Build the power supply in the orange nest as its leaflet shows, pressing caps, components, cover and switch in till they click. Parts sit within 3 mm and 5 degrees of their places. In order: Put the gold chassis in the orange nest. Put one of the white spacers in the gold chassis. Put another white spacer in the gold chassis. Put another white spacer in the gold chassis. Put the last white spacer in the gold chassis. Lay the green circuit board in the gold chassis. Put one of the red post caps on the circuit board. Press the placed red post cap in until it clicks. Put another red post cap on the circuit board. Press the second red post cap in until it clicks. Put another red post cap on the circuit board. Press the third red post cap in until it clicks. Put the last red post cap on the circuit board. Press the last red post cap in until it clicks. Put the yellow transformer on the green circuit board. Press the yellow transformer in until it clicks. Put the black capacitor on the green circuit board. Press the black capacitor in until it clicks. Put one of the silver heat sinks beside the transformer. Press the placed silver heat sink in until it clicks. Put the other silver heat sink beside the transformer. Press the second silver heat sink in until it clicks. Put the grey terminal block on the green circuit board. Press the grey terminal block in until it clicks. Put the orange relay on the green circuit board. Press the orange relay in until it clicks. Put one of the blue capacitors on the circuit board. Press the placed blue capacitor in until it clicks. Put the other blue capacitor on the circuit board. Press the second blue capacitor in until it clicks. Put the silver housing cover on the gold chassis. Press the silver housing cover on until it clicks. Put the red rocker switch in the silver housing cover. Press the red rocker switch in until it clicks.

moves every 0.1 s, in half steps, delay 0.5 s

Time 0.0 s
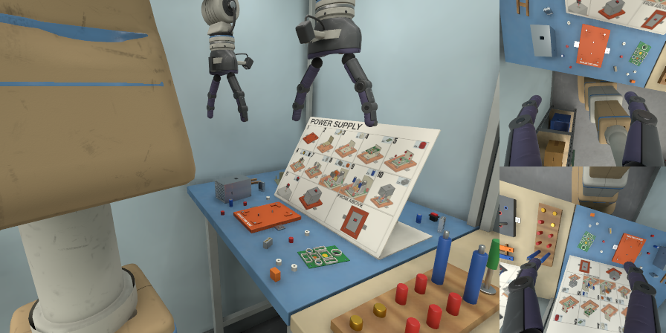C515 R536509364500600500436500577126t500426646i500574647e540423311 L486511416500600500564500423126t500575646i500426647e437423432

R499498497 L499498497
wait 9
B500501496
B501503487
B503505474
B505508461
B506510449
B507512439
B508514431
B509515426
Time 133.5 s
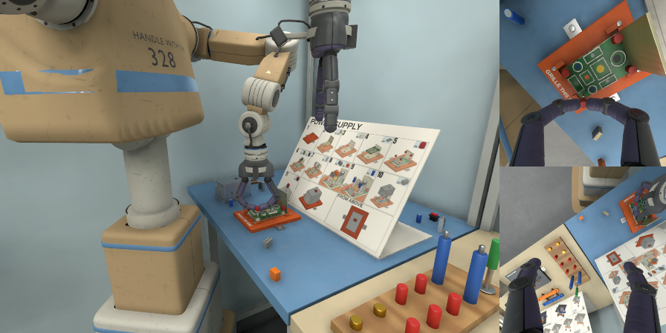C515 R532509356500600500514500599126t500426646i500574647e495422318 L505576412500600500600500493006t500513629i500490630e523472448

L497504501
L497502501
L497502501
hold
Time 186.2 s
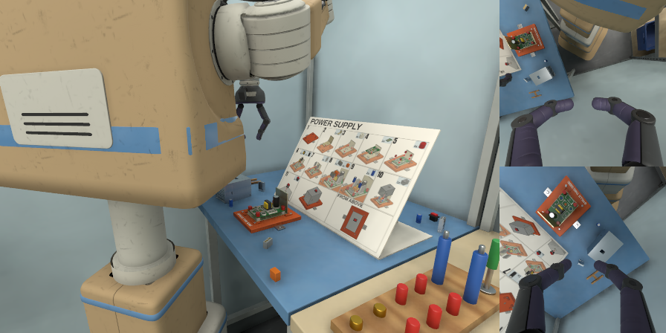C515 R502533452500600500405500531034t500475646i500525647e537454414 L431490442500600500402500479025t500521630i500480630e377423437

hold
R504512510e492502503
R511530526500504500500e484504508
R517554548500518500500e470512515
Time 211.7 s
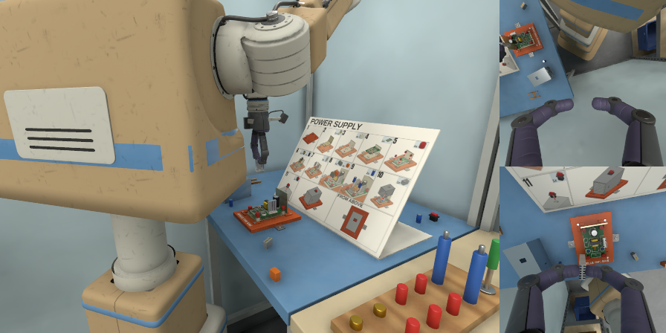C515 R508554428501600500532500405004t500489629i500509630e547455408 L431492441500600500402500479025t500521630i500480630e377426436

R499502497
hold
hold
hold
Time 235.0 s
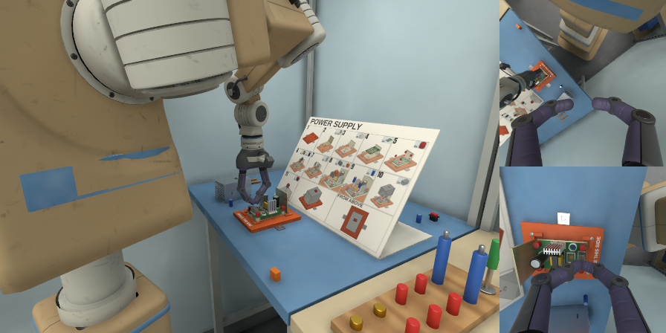C515 R502569415500600500414501449001t500490645i500507645e522471369 L446492421500600500402500518025t500521630i500480630e394425437

R520506400498412499500e538482451
R520510400497414501500
R517514397497418501500
R513516397500422500500e547524444
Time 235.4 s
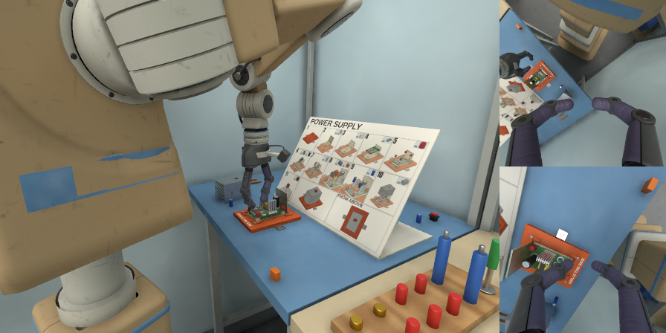C515 R506563395500600501449501414028t500477646i500522646e534462357 L446492421500600500402500518025t500521630i500480630e394425437

R506516409500436500500e542528452
R499516430498456499500e527526472
R496518457498476499500e515526489
R497520481498490499500e509530499
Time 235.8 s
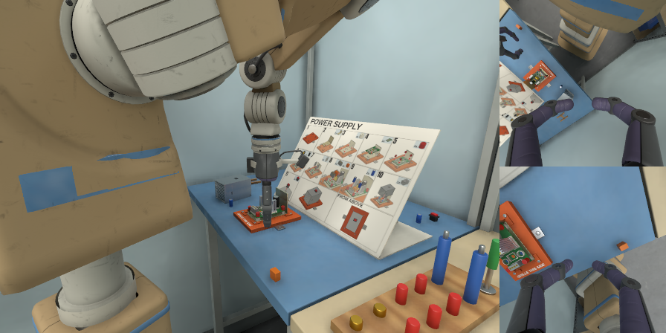C515 R510565377500600501503501400029t500477646i500522646e540459348 L446492421500600500402500518025t500521630i500480630e394425437

R498516495e505524504
Re504512502
hold
hold
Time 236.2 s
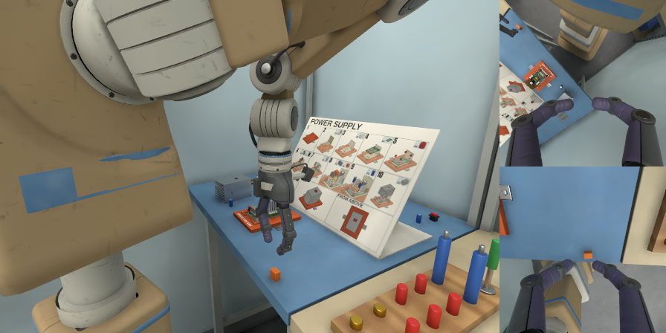C515 R511569357499600501549501413029t500477646i500522646e549466338 L446492421500600500402500518025t500521630i500480630e394426437

hold
hold
R497498501
R497498503
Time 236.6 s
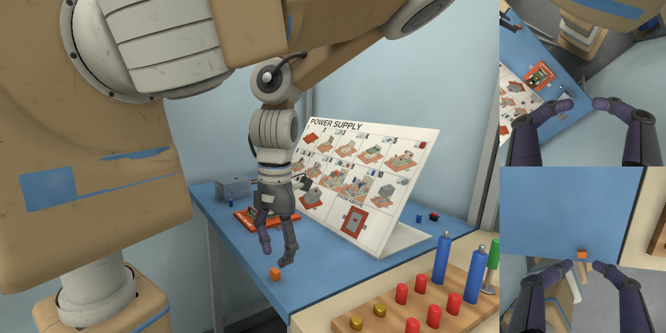C515 R511572356500600500551500414029t500477646i500522646e550469339 L446492421500600500402500518025t500521630i500480630e394425437

hold
hold
hold
hold
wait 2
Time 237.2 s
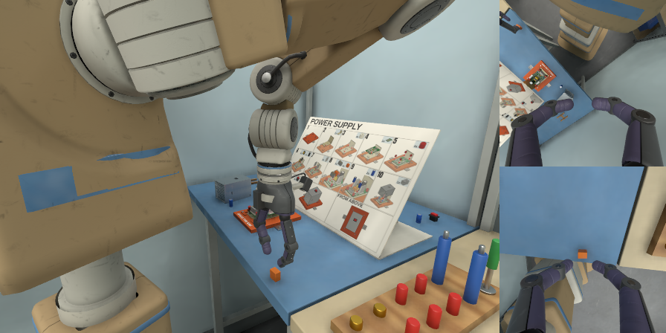C515 R511572356500600500551500414029t500477646i500522646e549469339 L446492421500600500402500518025t500521630i500480630e394425437

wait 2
R502504501500498500500
R506512502501496498500e509524495
R504522502501496498500e510538498
R500528500e509542499
R498528499
R498522499t500505500i500496500
R496516498
R498510499t500505500
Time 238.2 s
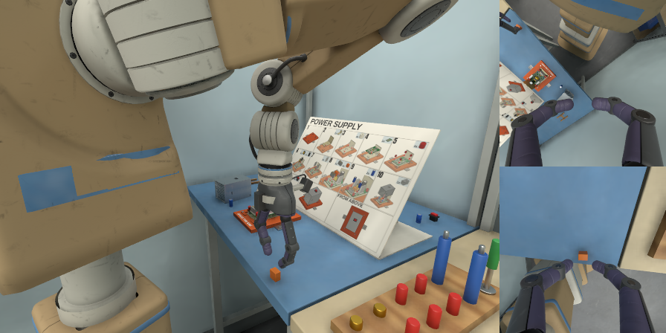C515 R512574357500600500553500415029t500477646i500522646e551473339 L446492421500600500402500518025t500521630i500480630e394426437

Rt500505500i500496500
Rt500505500i500496500
Rt500505500i500496500
Rt500501500i500500501
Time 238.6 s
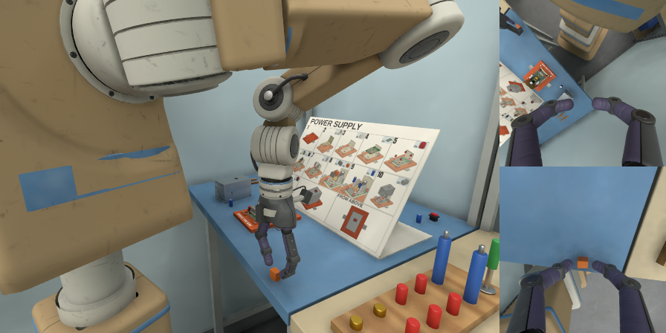C515 R512580357500600500553500415028t500477646i500522646e551478339 L446492421500600500402500518025t500521630i500480630e394425438

Rt500503498i500495498
Rt500506497i500490496
R496500498t500508496i500486494
R496502498t500507497i500488495
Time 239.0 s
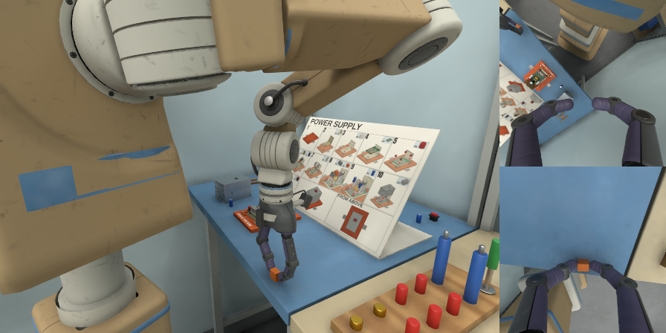C515 R512581357500600500553500415017t500484646i500517646e551480339 L446492421500600500402500518025t500521630i500480630e394425438

Ri500488496
Rt500507497
hold
hold
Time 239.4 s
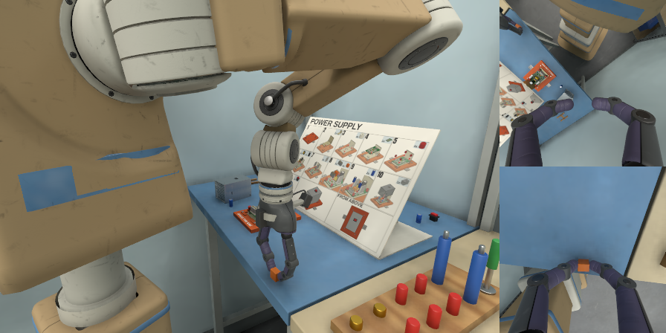C515 R512581357500600500553500415013t500486645i500516646e551480339 L446492421500600500402500518025t500521630i500480630e394425438

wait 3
R498492499
R498484499
R498472504
R497462512
R496456542500502500500
R492454575
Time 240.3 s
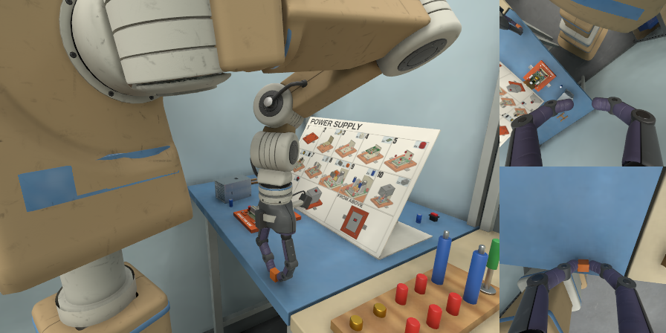C515 R512582357500600500553500415013t500486645i500516646e551480340 L446492421500600500402500518025t500521630i500480630e394425438

R489462599500504500500
R486470611500506500500
R484478617500506500500e450486562
R484484617500506500500e442494565
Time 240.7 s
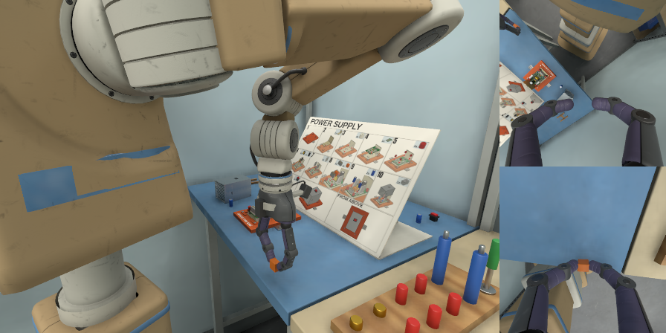C515 R512574361500600500553500415013t500486645i500516646e550474340 L446492421500600500402500518025t500521630i500480630e394425438

R485488617502506501500e439502563
R487490614502506501500
R491492609503506499500
R491496598
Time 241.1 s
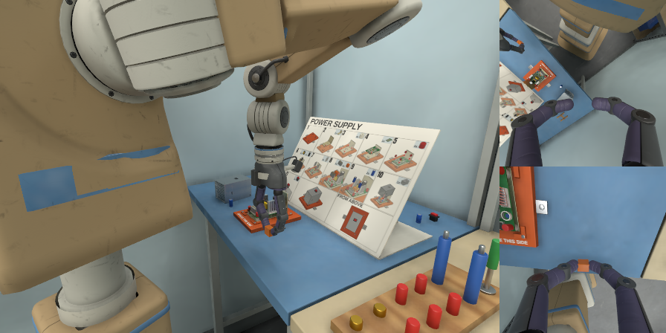C515 R510568383500600499550499413013t500486645i500516646e541469352 L446492421500600500402500518025t500521630i500480630e394425437

R495504574503502499500
R498512547
R500520520
R503522503
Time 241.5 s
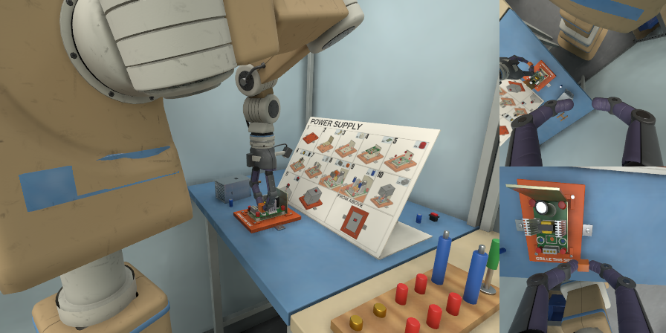C515 R508567405500600499547499411013t500486645i500516646e531469362 L446492421500600500402500518025t500521630i500480630e394425437

R502514496
hold
hold
hold
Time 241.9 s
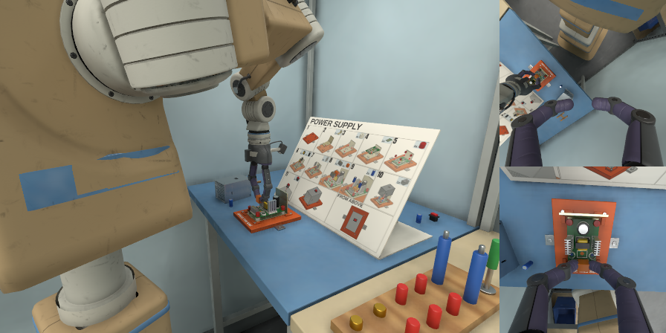C515 R507569420500600499545499411013t500486645i500516646e518475372 L446492421500600500402500518025t500521630i500480630e394425437

hold
hold
R502498494
hold
hold
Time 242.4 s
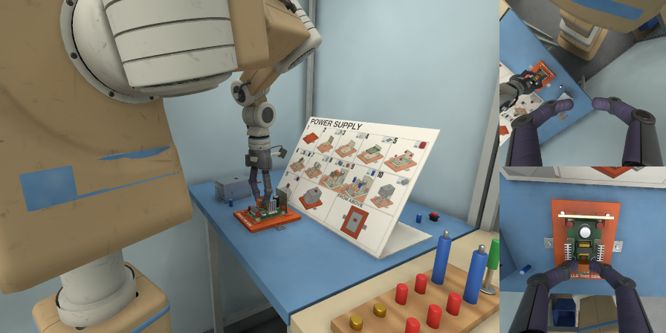C515 R507571420500600500545500411013t500486645i500516646e518476372 L446492421500600500402500518025t500521630i500480630e394425437

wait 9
R499504497
R501510498t500507498i500487495
R501510498
R499508497
R499506497
